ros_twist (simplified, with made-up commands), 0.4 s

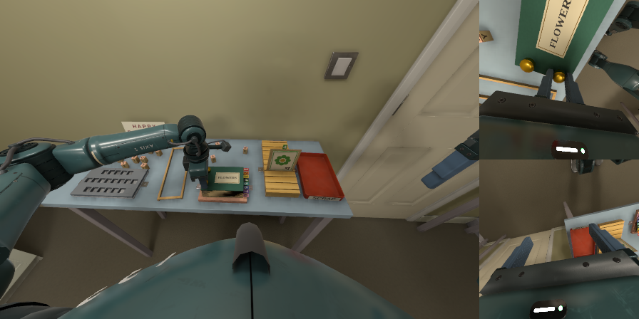R 293 -381 1147, 0 0 -100, 0 100 0, 110. L 431 141 926, -1 1 -100, -98 -18 1, 24. Base. Head 3 46. Camera 110 4 1370, 70 3 -72, 5 -100 0

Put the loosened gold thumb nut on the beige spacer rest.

right_twist: {linear: {x: 0.000, y: 0.000, z: 0.000}, angular: {x: 0.00, y: 0.00, z: 0.00}}
right_gripper: {position: 0.110}
left_twist: {linear: {x: -0.001, y: -0.001, z: 0.002}, angular: {x: 0.00, y: 0.00, z: -1.28}}
left_gripper: {position: 0.038}
cmd_vel: {linear: {x: 0.000, y: 0.000}, angular: {z: 0.000}}
head: {pan: 0.00, tilt: 0.00}
